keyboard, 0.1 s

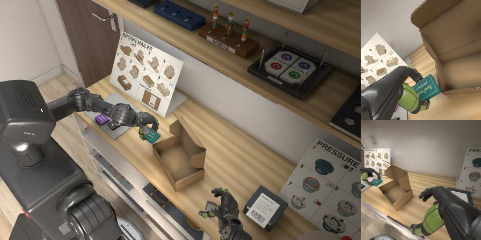R 96 894 412, -52 76 39, 60 0 80, 71, tips 15 4 124, 24 90 126, 6 90 125, -10 41 66, -22 39 59. L -138 971 770, -1 100 0, -63 -1 -77, 50, tips 15 -15 124, 24 -80 125, 6 -80 125, -10 -43 56, -22 -41 51. Base. Camera 1876, 0 75 66, 100 0 0

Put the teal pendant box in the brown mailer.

L> d9 s17 e4 x15
